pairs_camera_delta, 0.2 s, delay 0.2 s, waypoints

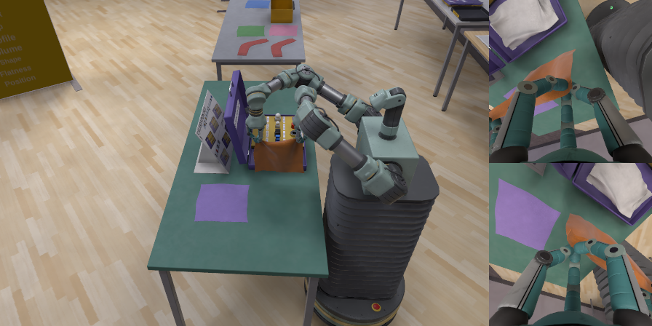R 57 -107 1753, 4 75 66, 100 2 -8, 0, tips 0 0 146, 14 7 139, 0 9 147. L 266 -105 1735, 3 75 66, 100 2 -8, 0, tips 0 0 146, 13 -5 139, -1 -9 147. Base. Camera 1354, -4 -75 -66

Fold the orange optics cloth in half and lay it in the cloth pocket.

R: position x=+0 y=+1 z=-1 rotation rx=+0.1 ry=+0.2 rz=-0.1 grip=+28 thumb thumb_x=+0 thumb_y=+28 thumb_z=-22 index index_x=-15 index_y=-7 index_z=-8 middle middle_x=+33 middle_y=-28 middle_z=-37 | L: position x=+0 y=+1 z=-1 grip=+28 thumb thumb_x=+0 thumb_y=-28 thumb_z=-22 index index_x=-14 index_y=+6 index_z=-7 middle middle_x=+32 middle_y=+27 middle_z=-35 | base forward=+1 left=-45 turn_left=+0.1
